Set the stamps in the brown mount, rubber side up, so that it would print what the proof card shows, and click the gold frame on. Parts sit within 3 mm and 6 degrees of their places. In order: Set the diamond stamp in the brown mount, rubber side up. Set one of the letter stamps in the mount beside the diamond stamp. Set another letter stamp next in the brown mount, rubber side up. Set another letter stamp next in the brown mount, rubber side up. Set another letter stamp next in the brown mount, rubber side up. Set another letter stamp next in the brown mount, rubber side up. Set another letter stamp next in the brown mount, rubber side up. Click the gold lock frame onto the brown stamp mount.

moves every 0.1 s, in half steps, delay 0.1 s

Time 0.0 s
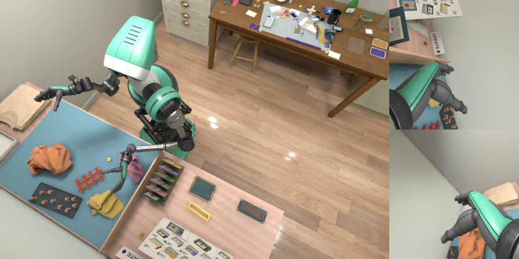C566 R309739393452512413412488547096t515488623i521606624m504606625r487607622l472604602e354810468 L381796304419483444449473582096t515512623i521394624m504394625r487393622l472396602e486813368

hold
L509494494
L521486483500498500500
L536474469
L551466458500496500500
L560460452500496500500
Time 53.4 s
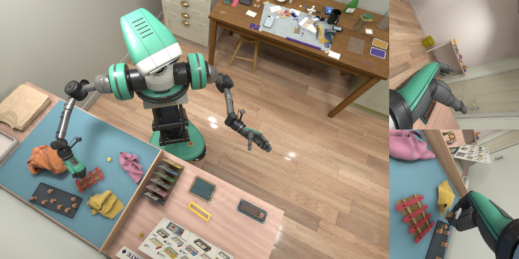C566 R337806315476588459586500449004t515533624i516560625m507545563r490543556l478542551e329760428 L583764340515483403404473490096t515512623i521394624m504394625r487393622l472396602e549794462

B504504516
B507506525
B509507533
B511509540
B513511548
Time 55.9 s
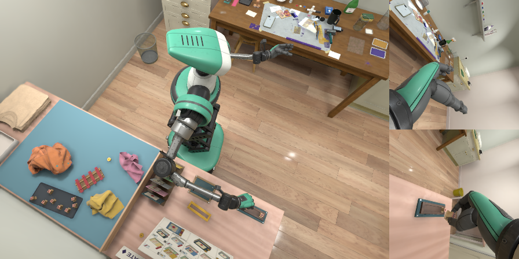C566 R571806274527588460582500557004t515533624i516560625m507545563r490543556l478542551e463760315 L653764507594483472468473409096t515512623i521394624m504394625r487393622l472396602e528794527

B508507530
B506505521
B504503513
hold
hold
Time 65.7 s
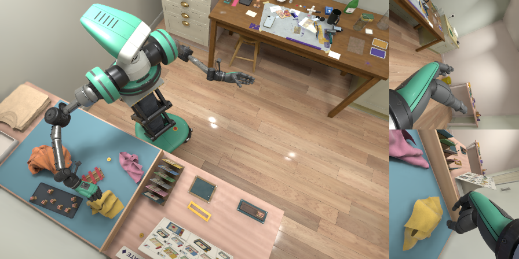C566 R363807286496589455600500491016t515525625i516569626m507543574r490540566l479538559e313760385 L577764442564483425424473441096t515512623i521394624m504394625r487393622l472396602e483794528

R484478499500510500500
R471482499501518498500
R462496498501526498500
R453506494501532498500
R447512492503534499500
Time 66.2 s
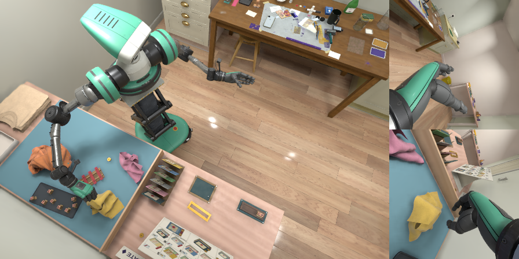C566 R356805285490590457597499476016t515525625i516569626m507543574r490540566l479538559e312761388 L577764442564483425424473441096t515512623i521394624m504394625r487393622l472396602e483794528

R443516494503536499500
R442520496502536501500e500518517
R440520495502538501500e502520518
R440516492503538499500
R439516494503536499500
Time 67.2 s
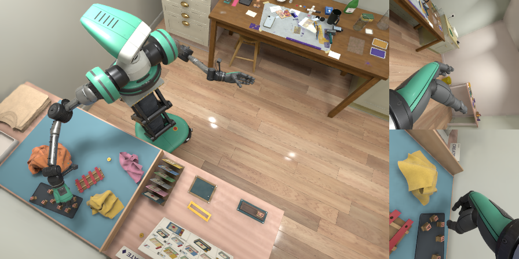C566 R322814282469592477560500420016t515525625i516569626m507543574r490540566l479538559e311765394 L577764442564483425424473441096t515512623i521394624m504394625r487393622l472396602e483794528

R427522496501536498500
R426526498501536498500e501498496
R428526499502536497500
R430524500502536497500
R432522499499538497500
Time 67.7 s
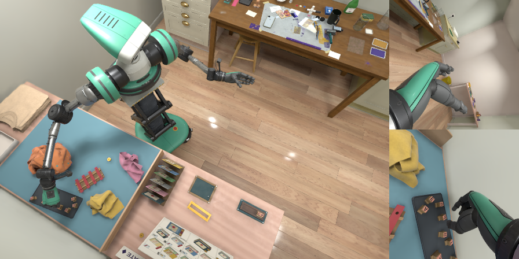C566 R303820282466594490531501405016t515525625i516569626m507543574r490540566l479538559e312765393 L577764442564483425424473441096t515512623i521394624m504394625r487393622l472396602e483794528

R436518502498538499500
R441514501498536499500
R444510500500536500500
R450504499501536498500
R452500499499536497500
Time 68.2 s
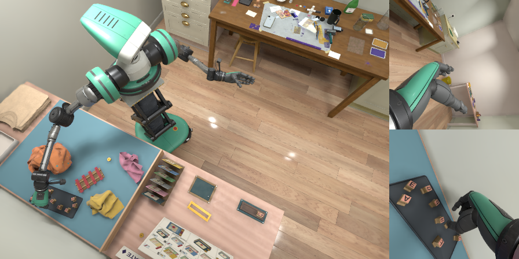C566 R287824282466594502497501400016t515525625i516569626m507543574r490540566l479538559e314766389 L577764442564483425424473441096t515512623i521394624m504394625r487393622l472396602e483794528

R455498498498536499500
R460500499500536500500
R465502498500534500500
R470508498500530500500
R478516500499522502500
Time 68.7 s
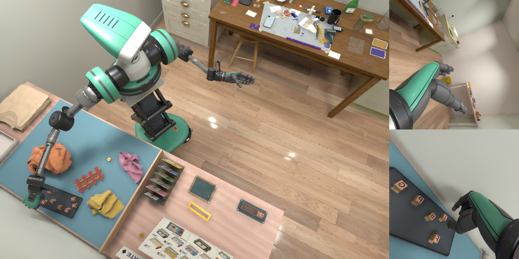C566 R276825282470595512465501406016t515525625i516569626m507543574r490540566l479538559e317764381 L577764442564483425424473441096t515512623i521394624m504394625r487393622l472396602e483794528

R487522498499514502500
R493518500
hold
R500500500500500500500
hold
hold
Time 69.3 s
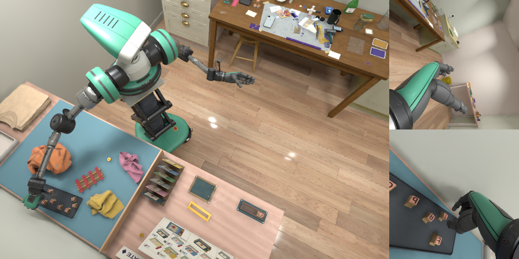C566 R273828282471595514457500410016t515525625i516569626m507543574r490540566l479538559e320764377 L577764442564483425424473441096t515512623i521394624m504394625r487393622l472396602e483794528

R497514501
R493530503
R494534501
R497528501t500502500i500497500
R500520500t500505499i500496499l500501500
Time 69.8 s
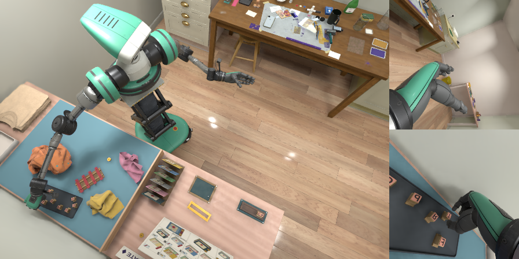C566 R272834282471595514457500410016t515525625i516569626m507543574r490540566l479538559e322766376 L577764442564483425424473441096t515512623i521394624m504394625r487393622l472396602e483794528

R502518501t500503500i500498500
R502514501t500504500i500496500
R499510502t500503500
R500504500t500504500i500495500
Rt500504500i500495500
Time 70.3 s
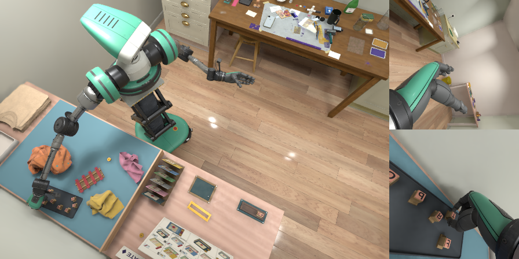C566 R272838282471595514457500410007t515531624i516564625m507543574r490540566l479539559e324767374 L577764442564483425424473441096t515512623i521394624m504394625r487393622l472396602e483794528

R500500500t499504500i500495500
R500498500t500503499i500497499
R500492500t501509497i502491497m500500498r500500498l500500499
R500480500t502515494i503485494m500500497r500500497l501500497e486488503
R500462500t502516494i503484494m500500497r500500497e479478510
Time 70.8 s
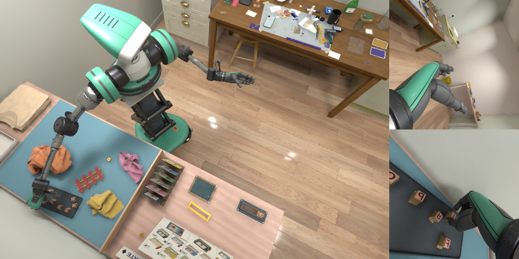C566 R272837282471595514457500410004t515533624i516561625m507543573r490540565l478539558e323767374 L577764442564483425424473441096t515512623i521394624m504394625r487393622l472396602e483794528

R500452500t502517495i502484494m500500497r500500497l501501497
R500466500m500500497r500500497
R500488500m500500497r500500497l500500498
Rm500500497r500500497l500500498
R500500500
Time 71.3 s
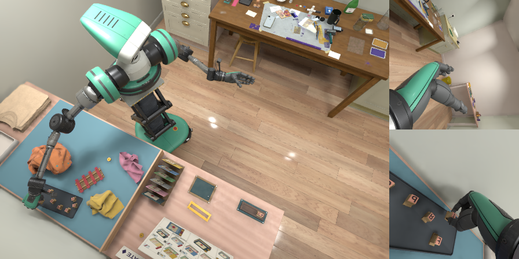C566 R272829282471595514457500410003t515533624i516560625m507543568r490540560l479540554e320763377 L577764442564483425424473441096t515512623i521394624m504394625r487393622l472396602e483794528

Rm500500497r500501498l500501498
hold
R502496501
R506484502502496501500m500501498r499501499l500501499
R513470502503490499500
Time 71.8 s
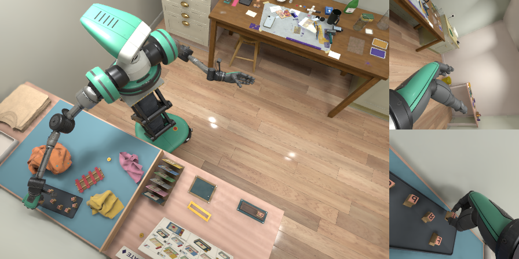C566 R273829282471595514457500410003t515533624i516560625m507544564r490541558l479541552e319763377 L577764442564483425424473441096t515512623i521394624m504394625r487393622l472396602e483794528

R527468504501484498500
R537472506500478500500t502517494r500501499
R546476510502470501500
R552478509503466499500
R554480506501464498500
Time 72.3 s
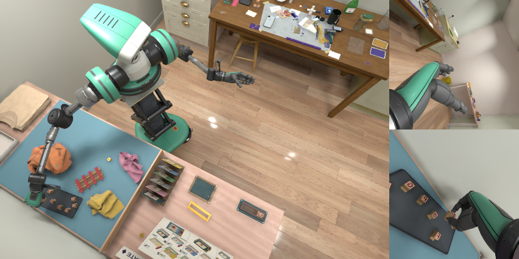C566 R282822284468594509476501403004t515534624i516560625m507545563r490542556l478542551e315764385 L577764442564483425424473441096t515512623i521394624m504394625r487393622l472396602e483794528

R554480506501464498500
R553476505498464499500
R551474504498462499500
R551472504499462497500
R550472505501464498500
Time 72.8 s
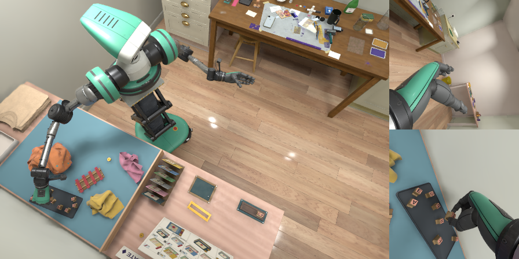C566 R296816285467595498510501401004t515534624i516560625m507545563r490542556l478542551e312765393 L577764442564483425424473441096t515512623i521394624m504394625r487393622l472396602e483794528

R554474506501464498500e493494514
R556474507498464499500e493494514
R556476510498464499500
R559476514499464497500
R562478516501464498500
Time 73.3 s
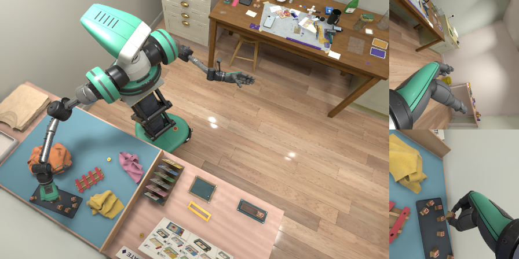C566 R311809287471595487542500409004t515534624i516560625m507545563r490542556l478542551e310764397 L577764442564483425424473441096t515512623i521394624m504394625r487393622l472396602e483794528

R562478516501464498500e507520507
R562480516501464498500e509522501
R561478513500464500500
R560476512500464500500
R558474511500464500500
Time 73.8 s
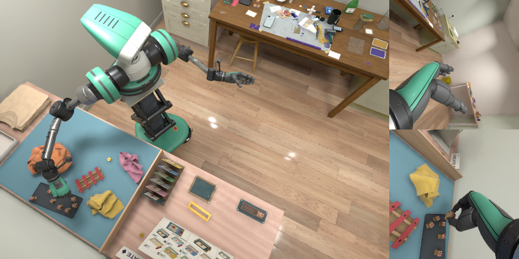C566 R327803290477595478570500428004t515534624i516560625m507545563r490542556l478542551e311767399 L577764442564483425424473441096t515512623i521394624m504394625r487393622l472396602e483794528

R550474508500468500500
R541476507500472500500
R533482506501478498500
R524486504501484498500
R513492502500490500500
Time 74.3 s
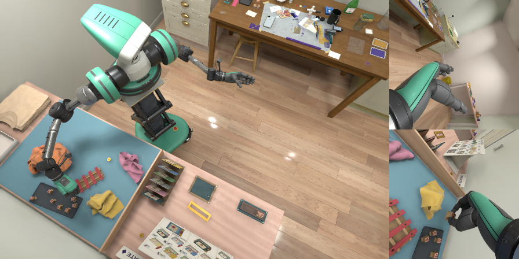C566 R339797292483595473586500449004t515534624i516560625m507545563r490542556l478542551e311766396 L577764442564483425424473441096t515512623i521394624m504394625r487393622l472396602e483794528

R504496501500496500500
hold
R500500500
hold
B502501502
B507502507
B513504512
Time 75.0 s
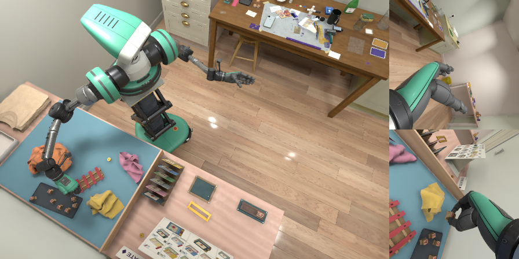C566 R340797292484595472587500451004t515534624i516560625m507545563r490542556l478542551e312766395 L577764442564482425424473441096t515512623i521394624m504394625r487393622l472396602e483794528

B518505517
B522507522
B526508527
B531510531
B535511534
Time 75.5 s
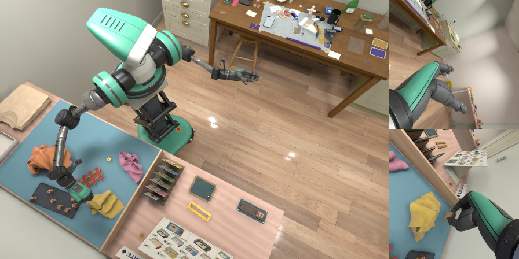C566 R361797283486595471590500457004t515534624i516560625m507545563r490542556l478542551e325766383 L586764448569483430428473436096t515512623i521394624m504394625r487393622l472396602e487794527

B538513538
B541514541
B544515544
B546516546
B547516548
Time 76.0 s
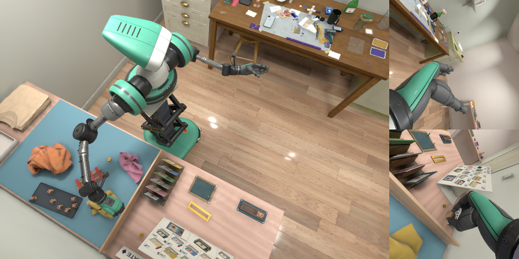C566 R406797267491595470596500471004t515534624i516560625m507545563r490542556l478542551e356766361 L605764463579483441438473426096t515512623i521394624m504394625r487393622l472396602e496794527

B548517549
B549517550
B550517550
B549516549
B548516548
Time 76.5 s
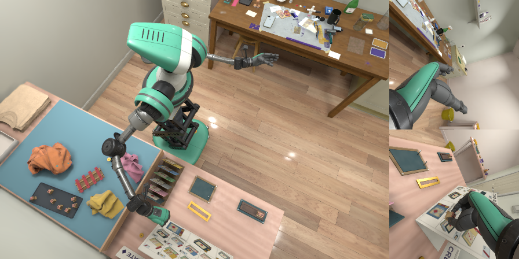C566 R465797256496595469599500489004t515534624i516560625m507545563r490542556l478542551e399766340 L625764486588483456453473416096t515512623i521394624m504394625r487393622l472396602e506794529

B546516546
B544515544
B542514542
B539513540
B536512536
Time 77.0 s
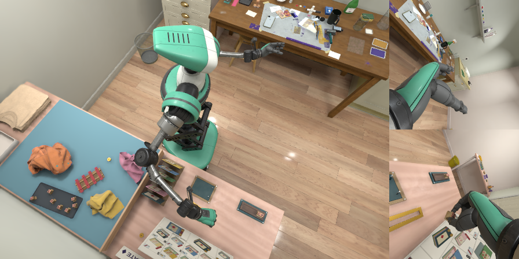C566 R521797257501595468600500505004t515534624i516560625m507545563r490542556l478542551e442766328 L641764510594483471467473409096t515512623i521394624m504394625r487393622l472396602e515794532

B532510532
B527509527
B523507523
B518506518
B514504514
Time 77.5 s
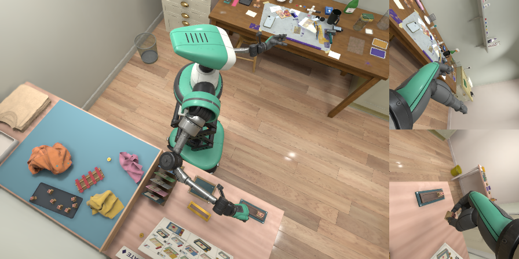C566 R558797262505595469599501517004t515534624i516560625m507545563r490542556l478542551e471766324 L648764527597483482478473406096t515512623i521394624m504394625r487393622l472396602e521794535

B508503509
B504501504
hold
hold
hold
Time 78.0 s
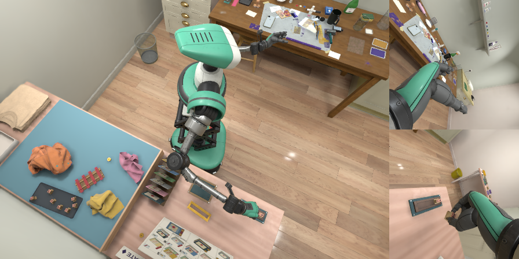C566 R567797264506595469598500520004t515534624i516560625m507545563r490542556l478542551e479766323 L650764531597483485481473406096t515512623i521394624m504394625r487393622l472396602e523794536

hold
hold
R503490502500496500500t503517494i502485495r500501499
R507484505500490500500
R513500506500484500500
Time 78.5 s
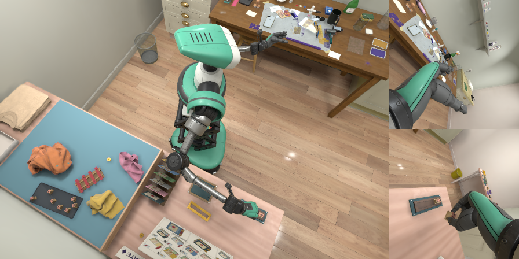C566 R567796264506595469598500521004t515534624i516560625m507545563r490543556l478542551e479766323 L650764531597483485481473406096t515512623i521394624m504394625r487393622l472396602e523794536

R519524508502478501500
R521542508502472501500
R523548509501468498500
R520548506501466498500
R517544504500466500500
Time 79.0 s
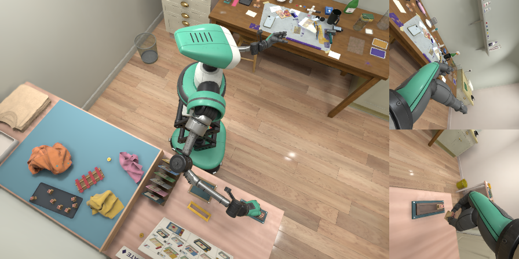C566 R572802266513595472591500541003t516534624i515561625m507545563r490543556l478542551e483766321 L649764531597483485481473406096t515512623i521394624m504394625r487393622l472396602e523794536

R518546503500466500500
R520550502500464500500
R526556501500464500500e548488477
R530556502500466500500e553484476
R529548501498466499500e556484478
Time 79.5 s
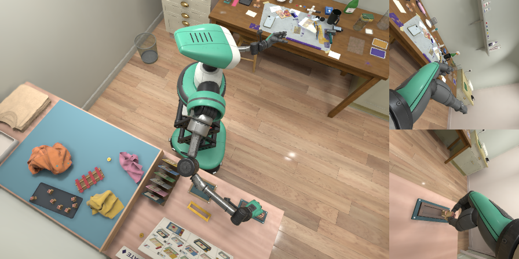C566 R578816267521595478573500568003t516534624i515561625m507545563r490543556l478542551e493765316 L649764531597483485481473406096t515512623i521394624m504394625r487393622l472396602e523794536

R525538503498466499500
R521532505498470499500
R517532504500474500500
R510536502500482500500
R508536503500488500500
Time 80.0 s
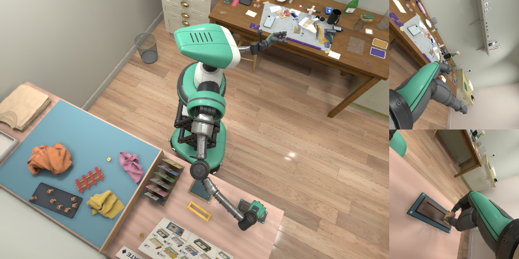C566 R584827268527595484551500586003t516534624i515561625m507545563r490543556l478542551e508763312 L649764531597483485481473406096t515512623i521394624m504394625r487393622l472396602e523794536

R503524502
Rt501516495i503483494
hold
hold
hold
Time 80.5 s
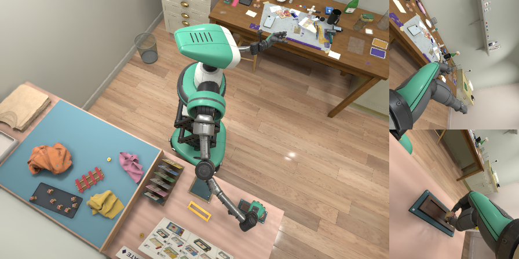C566 R585832268528595486546500589003t516534624i516561625m507545563r490543556l478542551e513766313 L649764531597483485481473406096t515512623i521394624m504394625r487393622l472396602e523794535

R505506493500496500500
R508512491501492498500
R508512496
R504510501
R500508500
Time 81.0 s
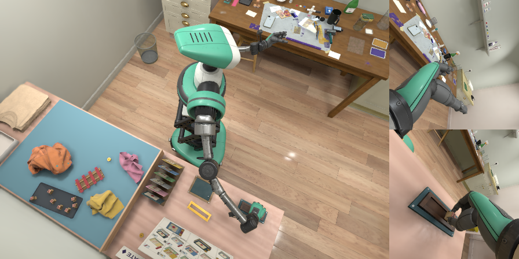C566 R587834267529595487543499590003t516534624i516561625m507545563r490543556l478542551e518767314 L650764531597483485481473406096t515512623i521394624m504394625r487393622l472396602e523794536

R498508499
R500506500
hold
hold
hold
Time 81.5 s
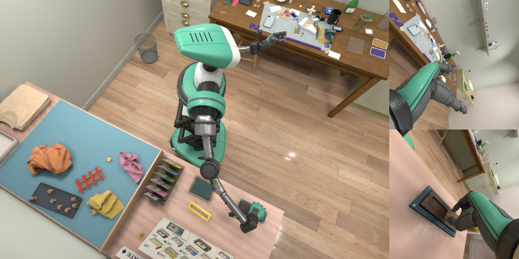C566 R587835267529595487543499590003t516534624i516561625m507545563r490543556l478542551e519767314 L649764531597483485481473406096t515512623i521394624m504394625r487393622l472396602e523794536

R504502498
R505504496501500498500t501512496i502487496
Rt500504499i500496499
R503500499t500499500i500501500
Rt500499500i500501500
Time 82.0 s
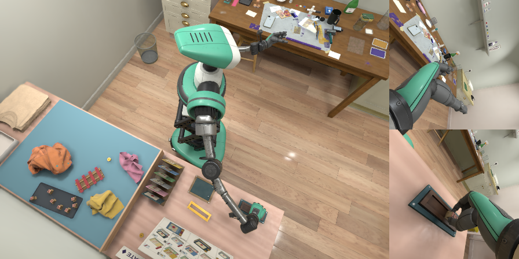C566 R587836267529595487543499590005t516533624i515561626m507545563r490543556l478542551e522768315 L650764531597483485481473406096t515512623i521394624m504394625r487393622l472396602e523794536

Rt500498500i500502500
Rt500498500i500502500
Rt500495500i500504500m500500502r500499501l500499501
Rm500497504r500499502l500500503
Rm499499507r500498506l500499504
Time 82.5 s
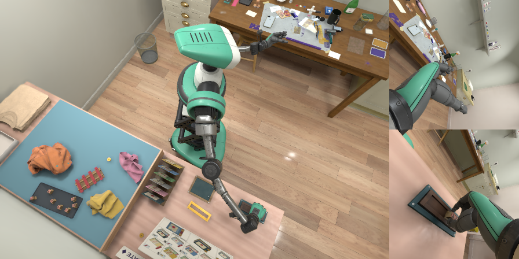C566 R588836267529595487543499590011t516529624i515566626m507544564r490542556l478541552e522768315 L649764531597483485481473406096t515512623i521394624m504394625r487393622l472396602e523794536

Rm499499507r500499504
R500496500r500497504l501498505
R500482500m500501504r500498503l501498503
R500464500m500500502r500499503l501499503
R502450504500506500500m500501502
